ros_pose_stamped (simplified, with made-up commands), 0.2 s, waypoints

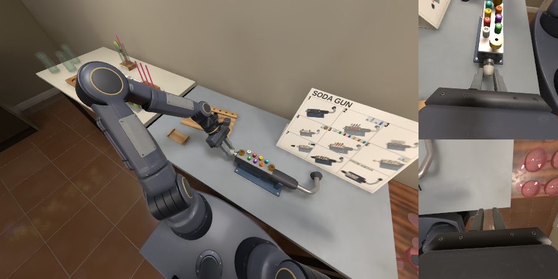R 267 -420 182, 0 0 -100, -1 -100 0, 20. L 362 137 71, 0 -70 -72, -100 0 0, 23. Base. Head 33 54. Camera 33 39 620, 49 31 -81, 54 -84 0
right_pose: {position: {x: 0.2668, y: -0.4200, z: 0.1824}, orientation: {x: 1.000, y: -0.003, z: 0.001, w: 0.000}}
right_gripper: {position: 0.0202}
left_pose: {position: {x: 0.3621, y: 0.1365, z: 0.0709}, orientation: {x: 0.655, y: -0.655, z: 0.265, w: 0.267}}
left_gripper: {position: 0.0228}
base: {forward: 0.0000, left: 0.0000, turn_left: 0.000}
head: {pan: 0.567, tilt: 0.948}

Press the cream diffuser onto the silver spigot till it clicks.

right_pose: {position: {x: 0.2668, y: -0.4198, z: 0.1824}, orientation: {x: 1.000, y: -0.003, z: 0.001, w: 0.000}}
left_pose: {position: {x: 0.3625, y: 0.1349, z: 0.0708}, orientation: {x: 0.655, y: -0.655, z: 0.265, w: 0.267}}
left_gripper: {position: 0.0004}
base: {forward: -0.0002, left: 0.0000, turn_left: 0.000}
